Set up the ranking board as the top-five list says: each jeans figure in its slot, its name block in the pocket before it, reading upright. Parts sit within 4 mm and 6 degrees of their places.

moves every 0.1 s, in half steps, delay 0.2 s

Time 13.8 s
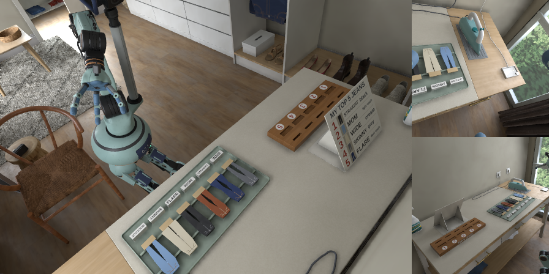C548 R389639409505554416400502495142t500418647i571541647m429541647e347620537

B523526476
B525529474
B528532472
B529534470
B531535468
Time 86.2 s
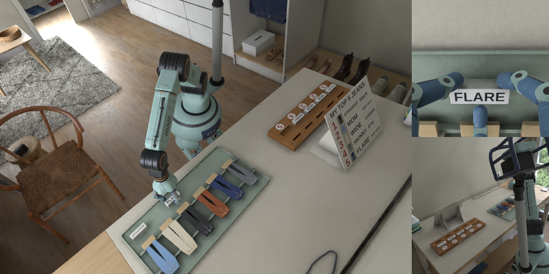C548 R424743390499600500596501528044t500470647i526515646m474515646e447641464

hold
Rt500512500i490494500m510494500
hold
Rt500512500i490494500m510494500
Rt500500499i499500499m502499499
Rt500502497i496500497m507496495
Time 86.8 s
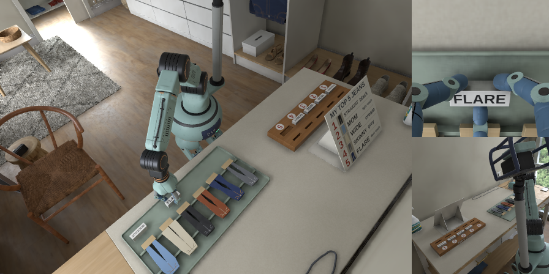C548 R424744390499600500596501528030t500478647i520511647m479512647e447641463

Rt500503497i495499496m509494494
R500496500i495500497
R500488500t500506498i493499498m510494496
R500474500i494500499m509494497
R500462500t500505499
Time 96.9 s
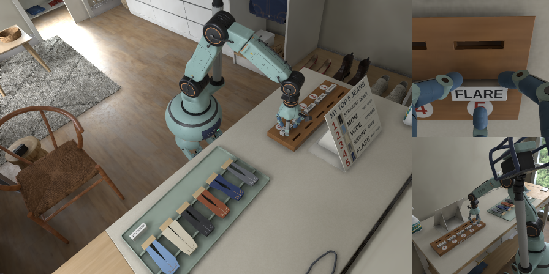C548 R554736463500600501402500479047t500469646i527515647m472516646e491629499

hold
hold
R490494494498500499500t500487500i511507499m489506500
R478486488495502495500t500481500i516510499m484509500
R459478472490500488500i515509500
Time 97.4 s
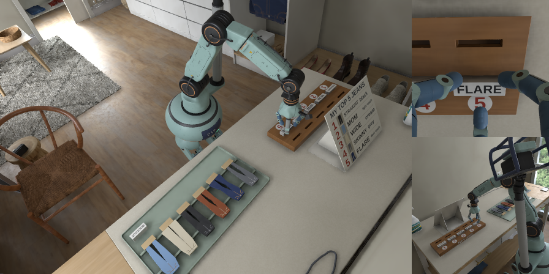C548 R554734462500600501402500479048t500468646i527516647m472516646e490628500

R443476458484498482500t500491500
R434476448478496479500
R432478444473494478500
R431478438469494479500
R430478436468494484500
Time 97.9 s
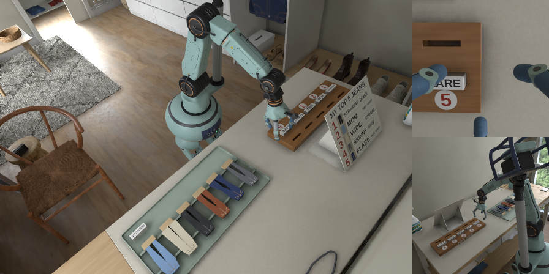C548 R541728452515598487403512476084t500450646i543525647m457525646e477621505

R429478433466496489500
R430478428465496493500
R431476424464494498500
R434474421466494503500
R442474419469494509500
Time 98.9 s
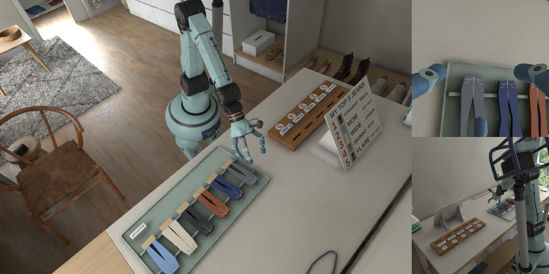C548 R507715409524577441410495457084t500450646i543525647m457525646e464617512

R433508415512490528500
R428514422520492526500
R428520429525492524500
R427522431529492521500
R425524434530492517500
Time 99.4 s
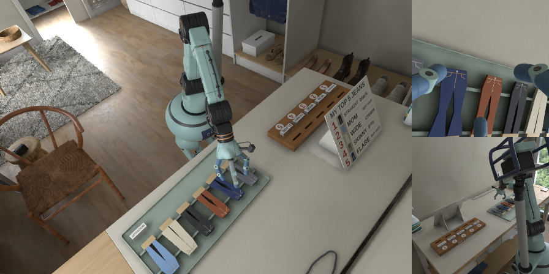C548 R489716387509587452418479446084t500450646i543525647m457525646e468622495

R427526439531492514500
R428530441532490510500
R430532443533488507500
R434532448530488504500
R439532453525488501500
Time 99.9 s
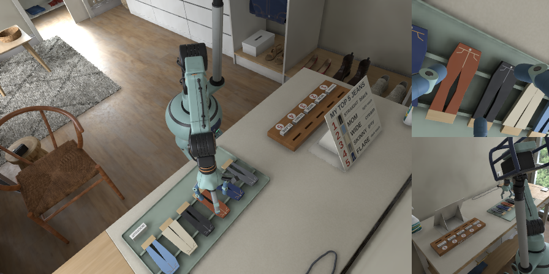C548 R469723370500598481427487433084t500450646i543525647m457525646e465637469

R447534461516492500500
R456534469510496499500
R469526479506498500500
R482518488
R492510494
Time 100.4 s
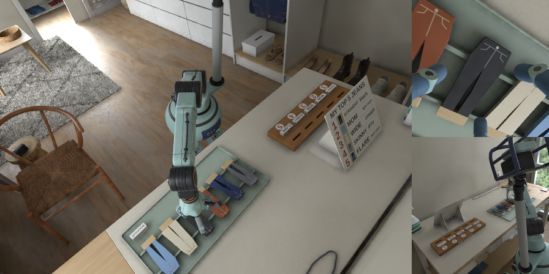C548 R454733360500600500432500427084t500450646i543525647m457525646e456662447

hold
hold
hold
R500512500
R500524500
R500536500
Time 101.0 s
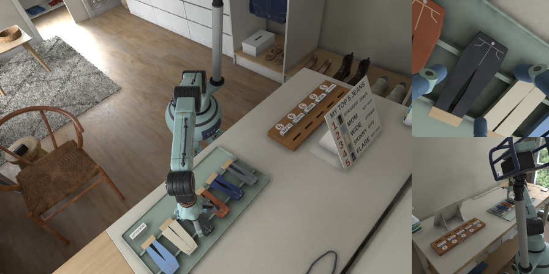C548 R452735359500600500432500426084t500450646i543525647m457525646e455665445

R498544501
R498536501500502500500
R500522500
R502508499
hold
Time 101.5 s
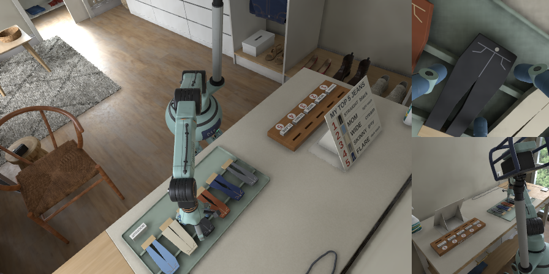C548 R452744359500600500432500427084t500450646i543525647m457525646e455667444

R500500500
Rt500506500i495497500m505497500
Rt500512500i490494500m510494500
Rt500512500i490494500m510494500
Rt500512500i490494500m510494500
Rt500502499i498497499m501498499
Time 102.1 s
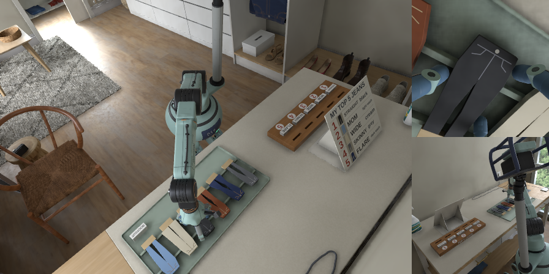C548 R452745359500600500432500427076t500455646i540523647m460523646e455668444

Rt500506499i494493498m503496499
R500498500t500507498m504495498
R500492500t500510498i493492498m505494499
R500482500
R500468500t500509498i494492498
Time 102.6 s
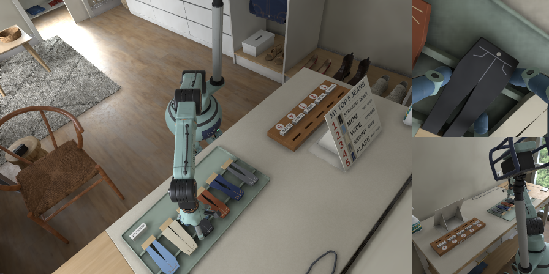C548 R452745359500600500432500427068t500456647i535522647m466521646e455668444

R500458500
R500458500i495491498m503495499
R499464498
R500480500
Ri496491499m502495499
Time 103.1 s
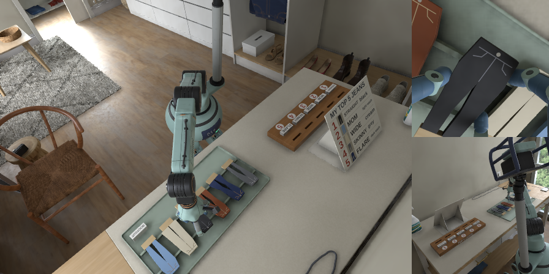C548 R452736359500600500432500427066t500456646i534522646m467520646e455666445

R500500500
hold
R501498502i496492499m501495500
R510494506500498500500
R522486512499498498500
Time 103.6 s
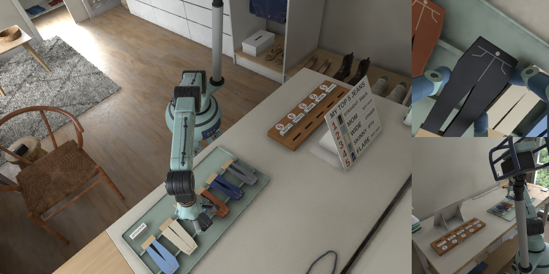C548 R452733359500600500432500427067t500456646i535521646m467520646e455665445

R543478527496500495500m500494499
R560472543491500490500
R572468557486502485500
R575468562483506484500
R579470567481506485500
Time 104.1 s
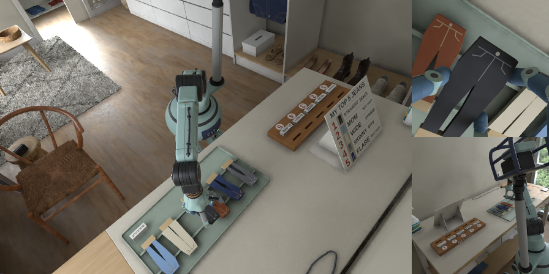C548 R461729365504600496432500426067t500455646i535521646m467519646e459654453

R580472569481504485500
R578474570482504486500
R578476572482504486500
R579478574480502487500
R579478574480500487500
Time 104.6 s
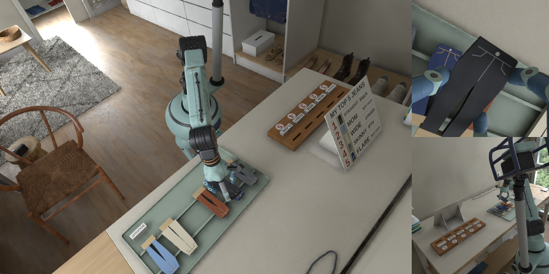C548 R483721382518596478429497430067t500455646i535521646m466519646e466632477

R576480572482500486500
R579480574482498486500
R579482574482496486500
R576482572484496486500
R577484574484494486500
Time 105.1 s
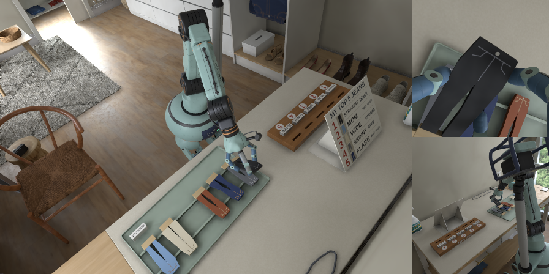C548 R505716402529587460428492431067t500455646i535521646m466519646e467620501

R579484574484494486500
R578484572486492485500
R579484574486492485500
R576486572486492485500
R581484575487490485500
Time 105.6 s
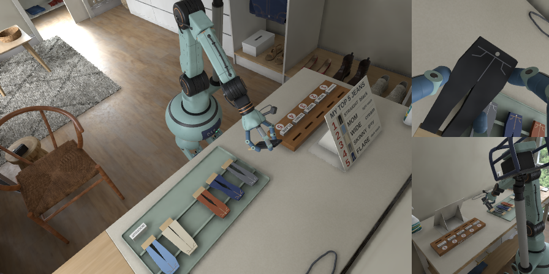C548 R527711422542574448430490429067t500455646i535521646m466519646e463616515

R581484575489490484500
R582484577490490486500
R581486575490490486500
R581488575490490486500
R581488573490490486500
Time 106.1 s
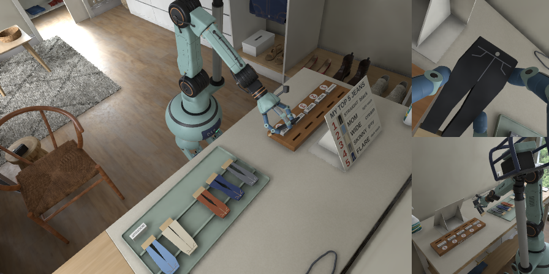C548 R548707442555561443434490425067t500455646i535521646m466519646e459615518

R583490574492490486500
R581492573492492486500
R581492573492494486500
R581496573490494486500
R581498573490496486500
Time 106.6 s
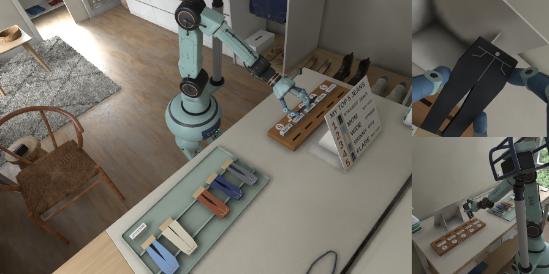C548 R570704462567548443439491421067t500455646i535521646m466519646e466617515

R580498571490498486500
R580500571489500484500
R581504573487502485500
R581506573487504483500
R580510571487506483500
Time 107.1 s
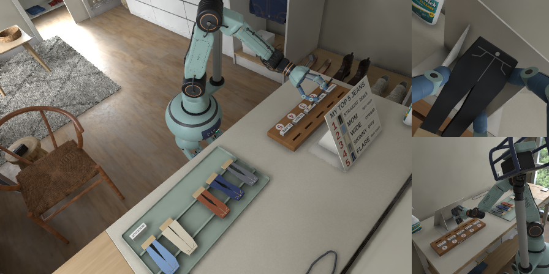C548 R593703482573533440439492421067t500455646i535521646m466519646e485622515

R580516571486508481500
R581522573486510479500
R576528572486512479500
R563534561489510482500
R546534547492506488500
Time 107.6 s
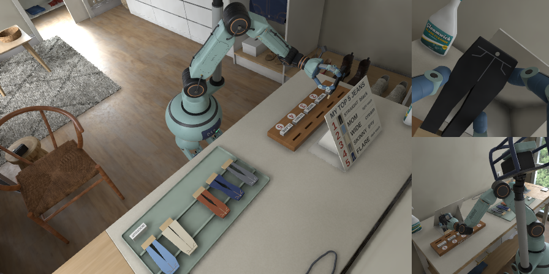C548 R615706501572514432432493427067t500455646i535521646m466519646e511637526

R528526532
R516518518499498498500
R506508507
hold
R500500500
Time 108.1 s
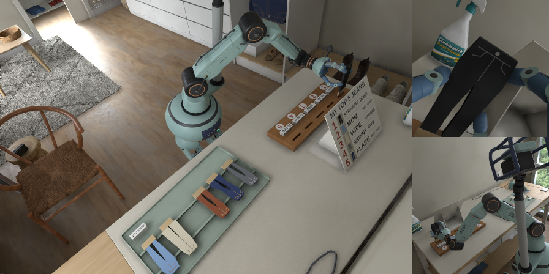C548 R626713513569503427428496431067t500455646i535521646m466519646e525651536

hold
hold
R502504499
R502508501498500499500
R502510501
R502510501
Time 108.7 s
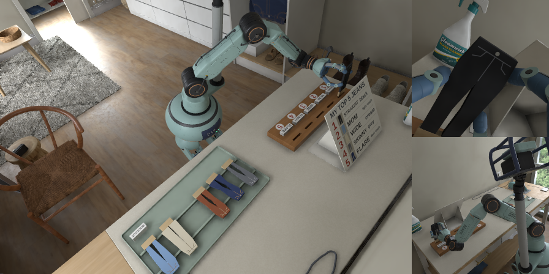C548 R627714513569503428428496431067t500455646i535521646m466519646e525652536

R500510500
R500510500
R500510500
R500510500
R500512500
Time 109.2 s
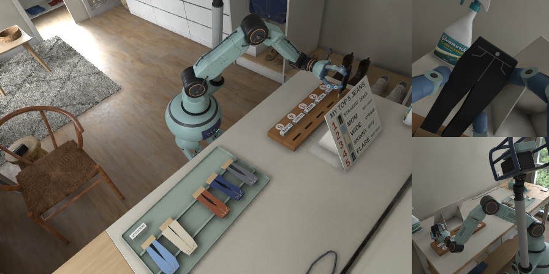C548 R627717513569502428428496431067t500455646i535521646m466519646e527654536

R500512500
R500510500
R500510500
hold
R500502500
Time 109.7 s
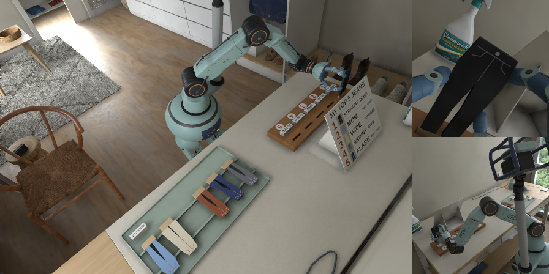C548 R627720513569502428428496431067t500455646i535521646m466519646e528656537

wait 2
R501500502498508501500t500509499i498494499m499497500
R501500504498518501500t500507499i499496499m499498500
R501502504500514500500m498499500
Rt500504500i500497500m499499500
R499500498t500501500i499499500m500499500
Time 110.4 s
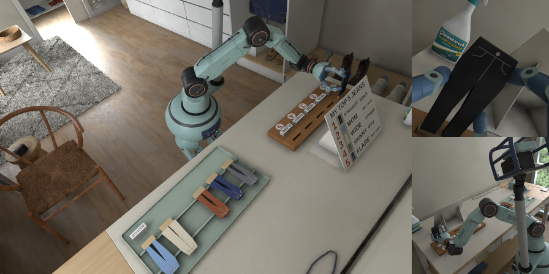C548 R627720513564501424424495436068t500455646i535521646m466520646e530659539

Rt500499500i500499500m500499500
Rt500497500i502501500m498501500
Rt500495500i504502500m495502500
Rt500494500i507504500m491505500
Rt500497500i506503500m493504500
Rt500501500i504501500
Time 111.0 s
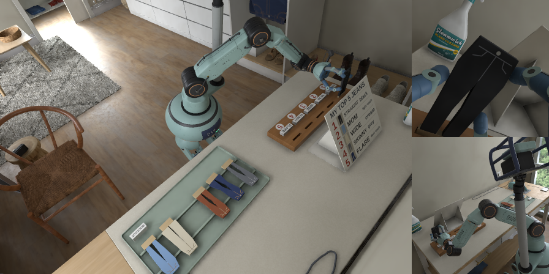C548 R627720513563501422422496437073t500452647i537523647m464521646e530659539

R499500502t500502500
R493500506
R489498511
R484490517500492500500
R480482518500486500500
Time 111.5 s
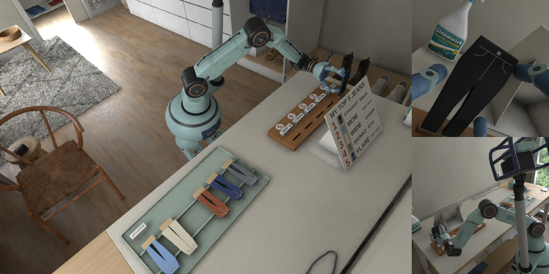C548 R627720514563501422422496437083t500450647i543525647m457525646e530659539

R482474516500488500500
R487472512500494500500
R493480506
hold
hold
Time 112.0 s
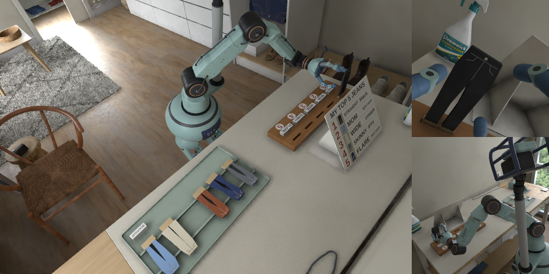C548 R622715518569501428428496431083t500450647i543525647m457525646e525652539

hold
R489498499499498502500t500498500i502501500m498501500
R476496494500496506500
R458492485501492512500
R442490472501486518500
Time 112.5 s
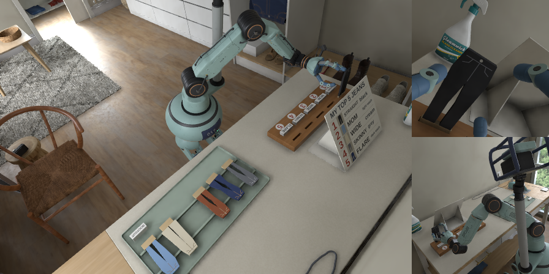C548 R620714518570502428429494430085t500450647i544525647m457525646e524650539

R432494457502484522500
R431498445505486524500
R433500438506488523500
R436502435508492521500
R439504432507494519500
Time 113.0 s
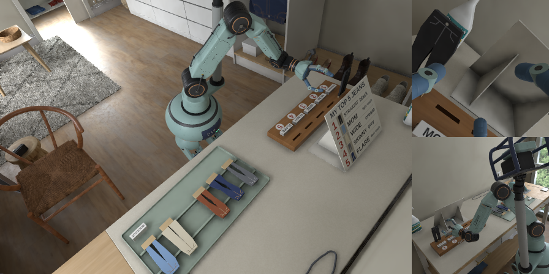C548 R604713508577517438440484421087t500448647i545526647m456526646e509635528

R444506433507496517500
R452506439508500512500
R461504451507502509500
R474502466504502507500
R484502482502500506500
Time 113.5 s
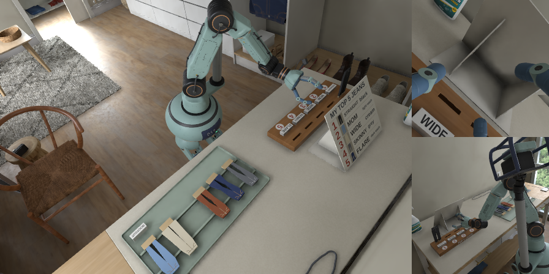C548 R588715491576532443446481418087t500448647i545526647m456526646e493625518

R493500491
hold
R500500500
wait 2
B500497500
B499493500
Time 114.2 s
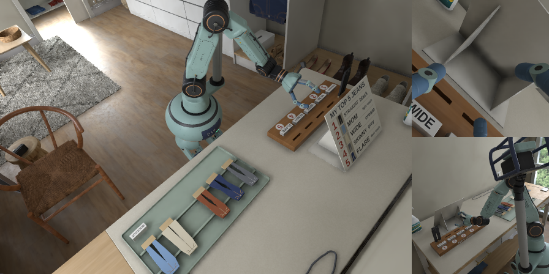C548 R585715487575535444447480418087t500448647i545526647m456526646e488623516

B499488500
B498482501
B498478501
B498474500
B497471500
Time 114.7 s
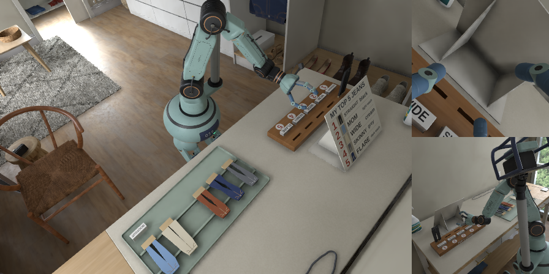C548 R582715484575535444447480418087t500448647i545526647m456526646e484623513

B497468501
B497466501
B497465501
B497463501
B497463501
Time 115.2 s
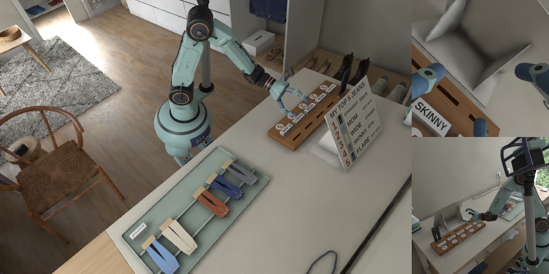C548 R568715474575535444447480417087t500448647i545526647m456526646e471623503

B496464501
B496466501
B497469500
B498472500
B498475501
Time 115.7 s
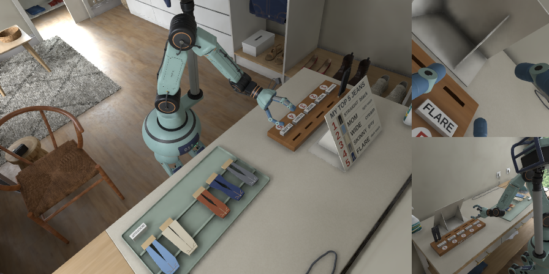C548 R553715463575535444448480417087t500448647i545526647m456526646e456623491

B498478501
B498483500
B499488500
B500493500
hold
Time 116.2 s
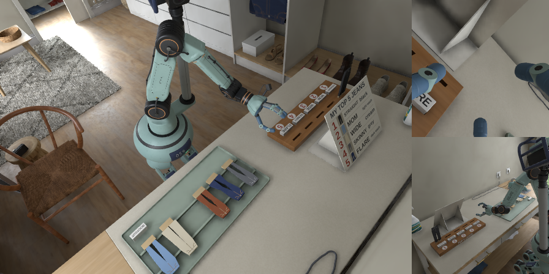C548 R542715455575535444448480417087t500448647i545526647m456526646e445623483

hold
hold
hold
hold
R493500490500502500500
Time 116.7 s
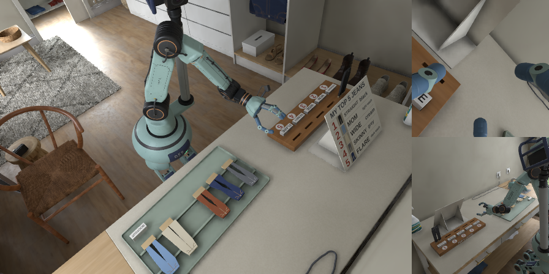C548 R541715454575535444448480417087t500448647i545526647m456526646e444623482

R484498473501504502500
R471498450501508502500
R458498431501512504500
R448498419502512508500
R440498413503512510500
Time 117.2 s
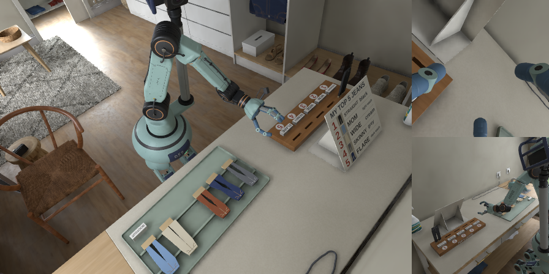C548 R538715448573536442445480419087t500448647i545526647m456526646e442622480

R436498412505512509500
R436498412505512509500
R435500414505512511500
R435500414505512511500
R433500415507512510500
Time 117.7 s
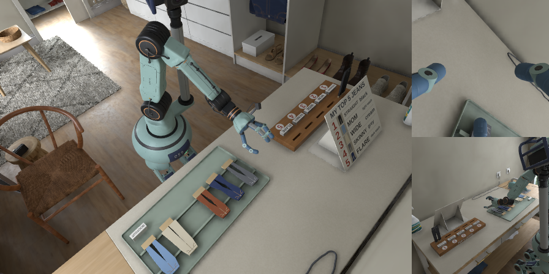C548 R521715424563543436439478424087t500448647i545526647m456526646e431619477

R431502417508514512500
R431502417508514512500
R433502417510512512500
R431502417512510513500
R429504416514508515500
